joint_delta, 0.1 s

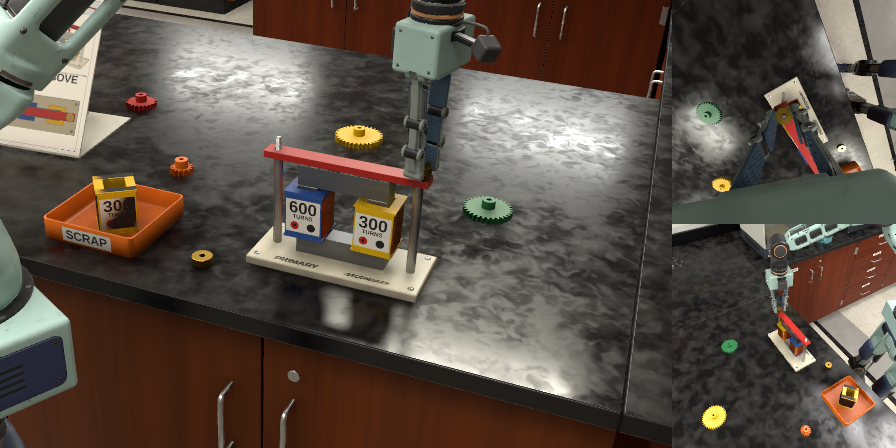R joints 24 40 26 77 -18 67 -100, 603 -78 186, 0 0 -100, -97 -23 0, 27. Torso joints 441. Base. Camera -178 -747 649, 60 64 -48, 74 -67 5

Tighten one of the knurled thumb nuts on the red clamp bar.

R465487440506542487741473 B500500500
